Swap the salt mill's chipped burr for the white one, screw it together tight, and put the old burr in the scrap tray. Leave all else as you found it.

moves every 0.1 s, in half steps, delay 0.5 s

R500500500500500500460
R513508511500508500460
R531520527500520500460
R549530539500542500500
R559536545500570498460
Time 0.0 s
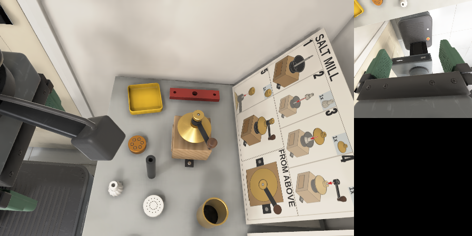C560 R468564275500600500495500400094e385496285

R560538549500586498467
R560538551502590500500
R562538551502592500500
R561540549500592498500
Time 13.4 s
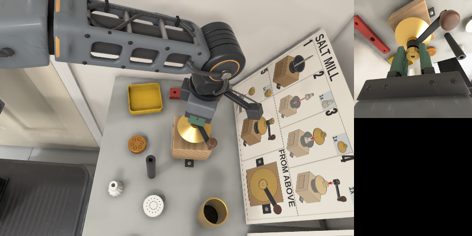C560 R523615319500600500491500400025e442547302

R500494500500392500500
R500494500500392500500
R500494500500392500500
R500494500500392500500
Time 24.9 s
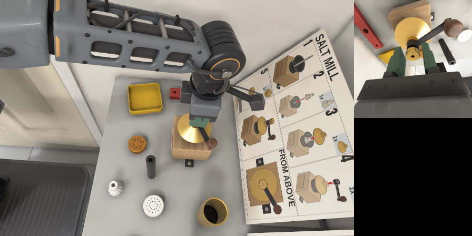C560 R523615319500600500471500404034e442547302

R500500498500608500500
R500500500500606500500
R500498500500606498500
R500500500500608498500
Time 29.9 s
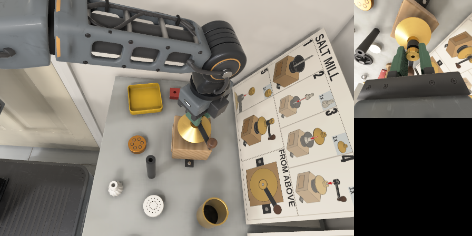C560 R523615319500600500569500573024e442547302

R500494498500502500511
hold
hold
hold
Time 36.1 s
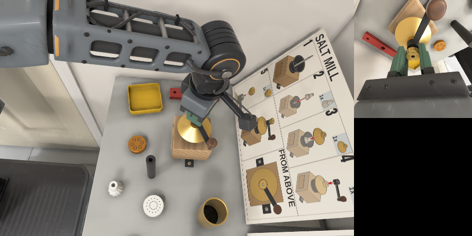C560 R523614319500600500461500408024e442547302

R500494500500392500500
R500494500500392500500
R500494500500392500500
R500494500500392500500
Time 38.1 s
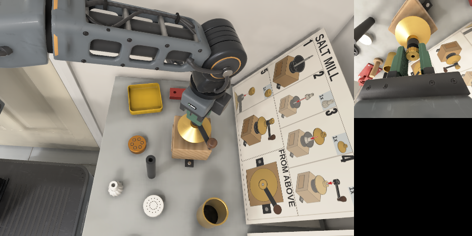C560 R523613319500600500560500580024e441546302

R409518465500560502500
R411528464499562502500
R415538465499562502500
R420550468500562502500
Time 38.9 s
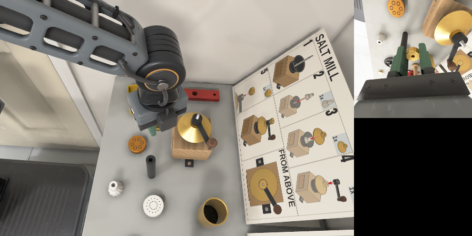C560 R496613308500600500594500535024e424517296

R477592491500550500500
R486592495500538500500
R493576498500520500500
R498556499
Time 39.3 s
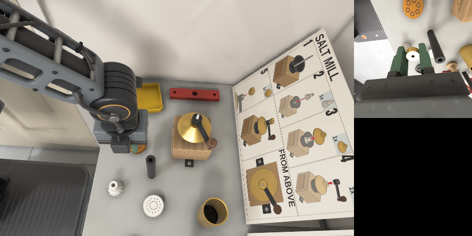C560 R481628302500600500599500488024e423517294

R500528500
hold
R500502500
hold
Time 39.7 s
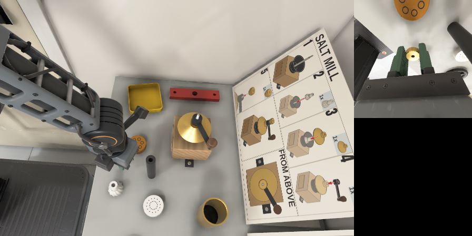C560 R476648300500600500589500455024e432527295

R500504500500500500514
hold
hold
hold
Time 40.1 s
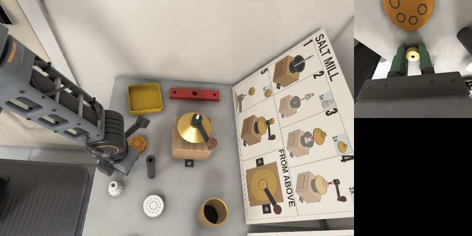C560 R476653300500600500589500454024e434529295

hold
R500498500
R500496500
R500480500
R502458501500504500500
R511432510500526500497
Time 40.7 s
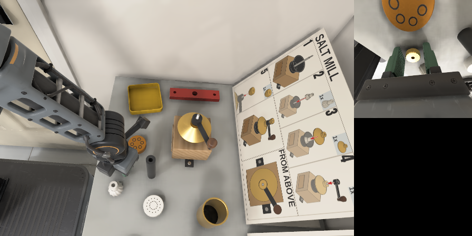C560 R476654300500600500589500454038e434530295

R519412520500552500500
R530410530500576500500
R542416535500590502500
R550422535500596502500
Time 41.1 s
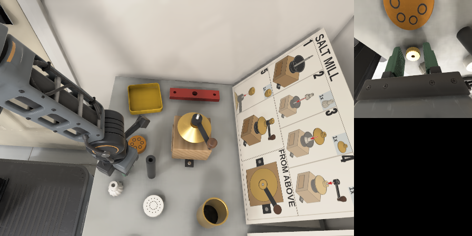C560 R476651300500600500589500454038e432526295

R556424536502598500500
R561428530502598500500
R566430527500598500500
R572436523500596500500
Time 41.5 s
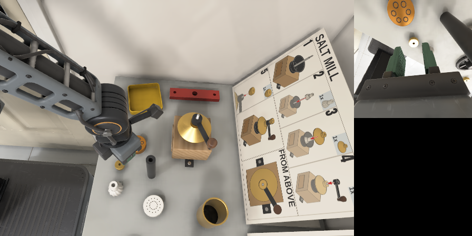C560 R482632305500600500560499420035e425518296

R577442520500596500500
R586458516500598500500
R590478515500594498500
R581514513500576498500
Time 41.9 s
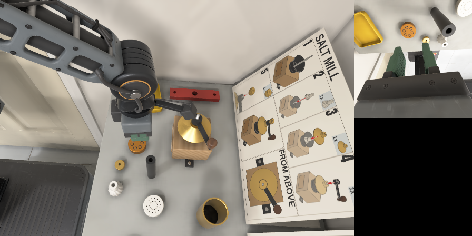C560 R494615312500600500489500401035e425519298

R563546511502550500500
R537564507502526500500
R513566503
R502552500500500498500
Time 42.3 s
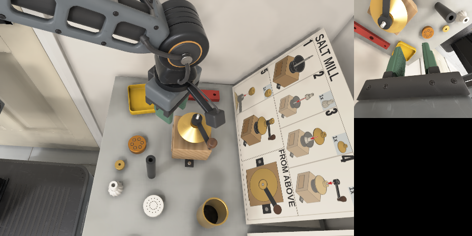C560 R512604317500600500425500434035e434531300

R500534498500500498465
R500516500
hold
hold
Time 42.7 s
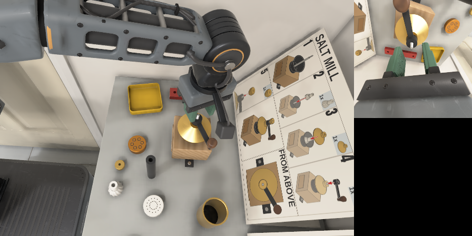C560 R523613319499600500408499461035e442548302

hold
hold
hold
hold
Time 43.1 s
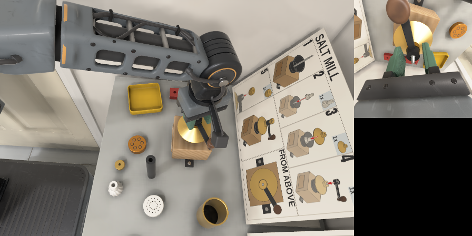C560 R523620319500600500408500462035e442549302

R500486498
R500470498
R500454500
R497450503
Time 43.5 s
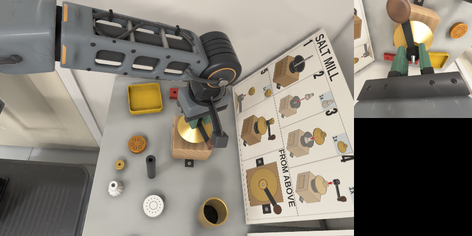C560 R523620319500600500408500461023e442549302

R476464510
R454480522
R435502530
R424522535
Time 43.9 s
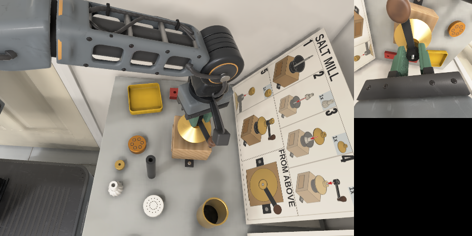C560 R523614319500600500408500461023e442547302

R426540535
R434554533
R445570526
R456578521
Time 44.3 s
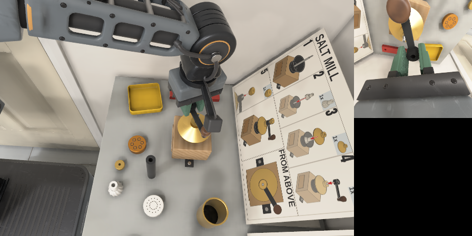C560 R514610323501600500408501461023e435534303

R467586516
R478588512
R485592506
R493588504
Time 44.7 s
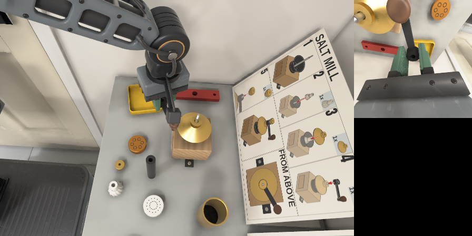C560 R500621330500600500408500461023e430528307

R497574503
R498554500
R500528498
hold
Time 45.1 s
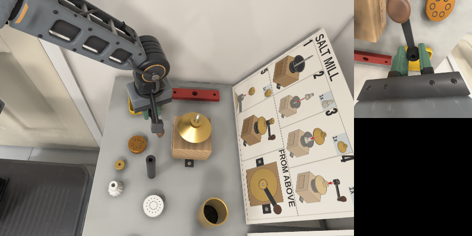C560 R494641333500600500408500462023e434535311

R500504500
hold
R500504500500502500513
hold
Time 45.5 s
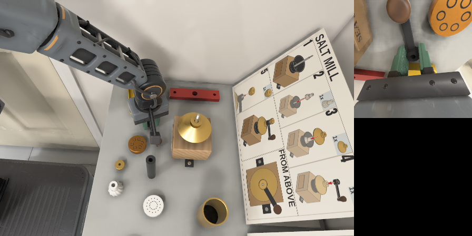C560 R494653333500600500408500462023e437543312

R500504500500500500500
hold
hold
hold
R500494500
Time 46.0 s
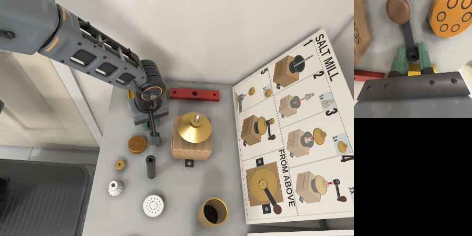C560 R494653333500600500407500462023e437543312

R500478500
R500458498500500500504
R503430497500498500500
R507410496500496500500
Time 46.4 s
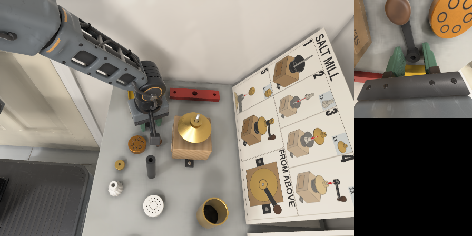C560 R494654333500600500407500462036e437544312

R513404493500494500500
R520406489500494502500
R532410486500494502500
R541414482500494500500
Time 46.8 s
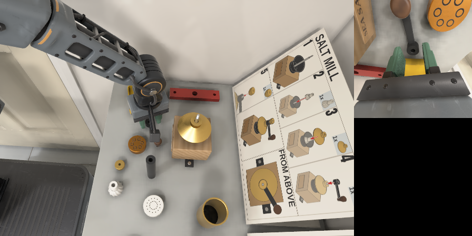C560 R494645333500600500408500461036e435537311

R551422475498494500500
R563432470498492500500
R573450463500492500500
R577466462500494500500
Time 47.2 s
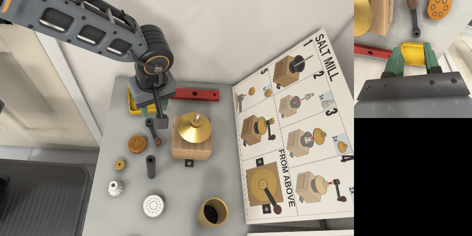C560 R499624331500600500410500457040e430528307

R568494467500496500500
R553524474
R530556487
R509576496
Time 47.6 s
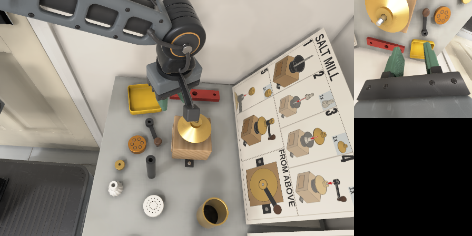C560 R512609324500600500412500452040e434532304

R500566502
R500544502
R500522500
hold
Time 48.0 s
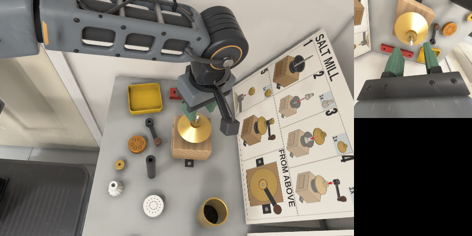C560 R523613318500600500413500451040e442547302

hold
R500500500500500500460
hold
hold
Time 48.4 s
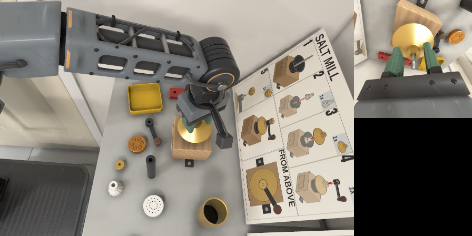C560 R523623319500600500413500451040e443551302

hold
hold
hold
hold
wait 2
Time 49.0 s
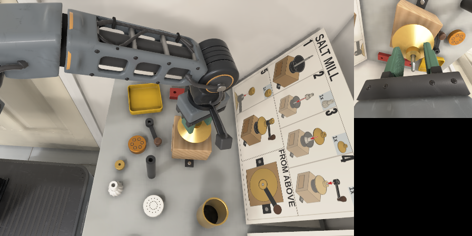C560 R523623319500600500413500451036e443551302

hold
R500484500
R500466500
R500448500
R500440500
R500436500
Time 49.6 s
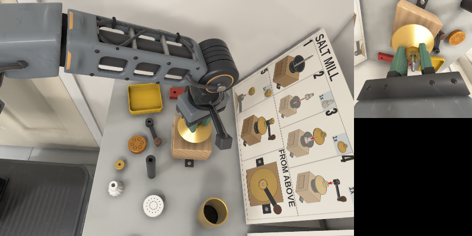C560 R523623319500600500413500451025e443551302

R497436497
R495442481500498500500
R492454461
R486486435500498500500
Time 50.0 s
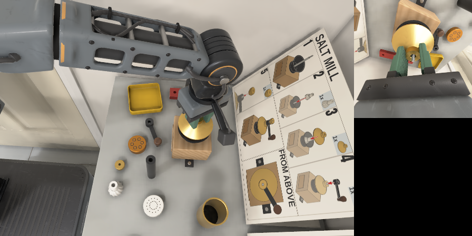C560 R523615319500600500413500451025e442547302

R482518418500496500500
R482546420500494500500
R484564428
R488578441498496500500
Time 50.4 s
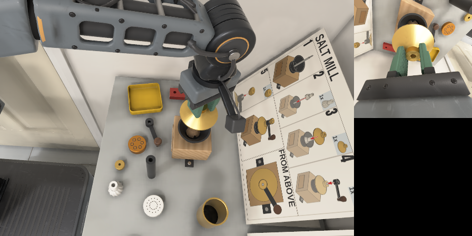C560 R523602316500600500413500450025e439540300

R490586453500496500500
R493594465500496500500
R493596473500496500500
R496596483500496500500
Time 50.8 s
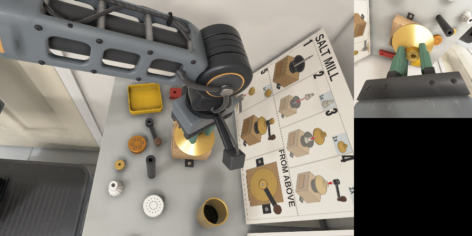C560 R519608299500600500415500447025e437534292

R498594490500496500500
R499578496
R500556500
R500530500
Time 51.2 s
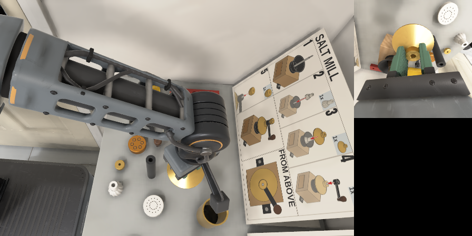C560 R517628290500600500417500445025e441541288

hold
hold
R500504502500500500515
hold
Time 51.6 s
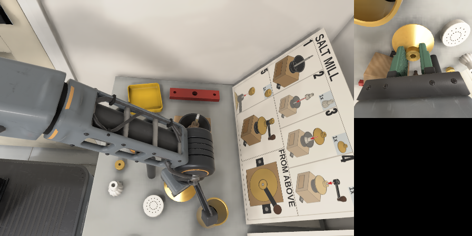C560 R517646288500600500418500443025e445552287

hold
hold
hold
hold
R500488500
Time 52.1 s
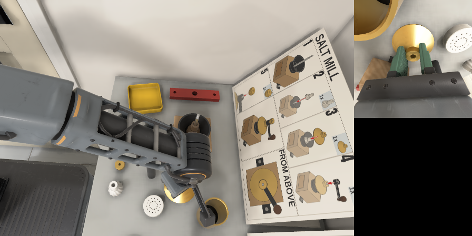C560 R516648288500600500418500443025e445552287

R500470500
R500448500500498500495
R500426502500494500500
R502412510500490500500
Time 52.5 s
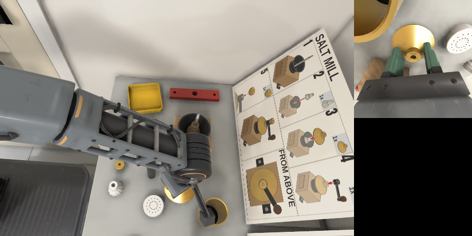C560 R516649288500600500418500443040e445553287

R502408518500486500500
R504410526500484500500
R507414535500484502500
R510422547500484502500
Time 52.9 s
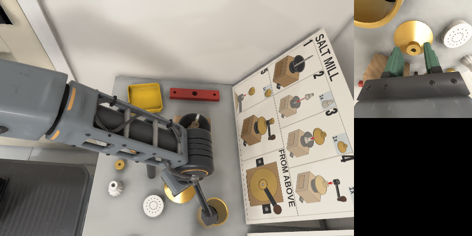C560 R517641288500600500419500442040e443546287

R513434561500484500500
R516448572500484500500
R518466582500484500500
R517490578500486500500
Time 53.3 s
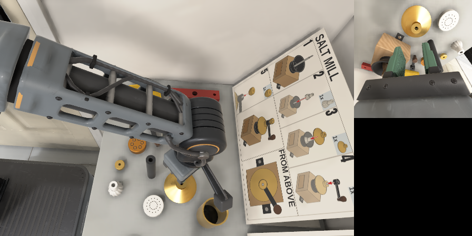C560 R518620292501600500425501434035e439537290

R513516563500492500500
R510542541500496500500
R504562517
R501570504
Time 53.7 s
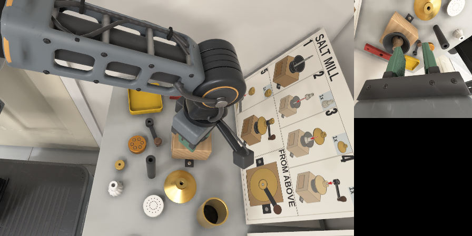C560 R521607307500600500434500425035e439538297

R500568498
R500556498
R500538500
R500520500
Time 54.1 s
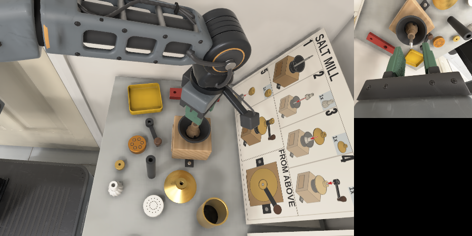C560 R523612319500600500439500421035e442547302

hold
hold
hold
R502500500500500500465
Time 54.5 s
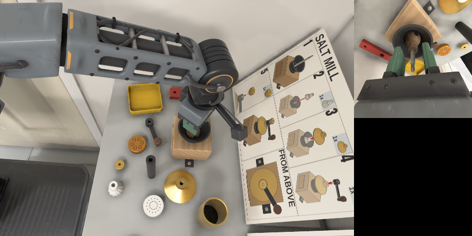C560 R523626319500600500439500421035e443552302

hold
hold
hold
hold
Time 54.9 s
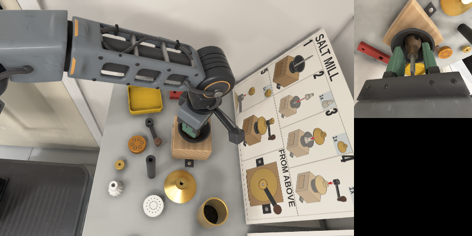C560 R523627319500600500439500421035e443553302

hold
hold
hold
hold
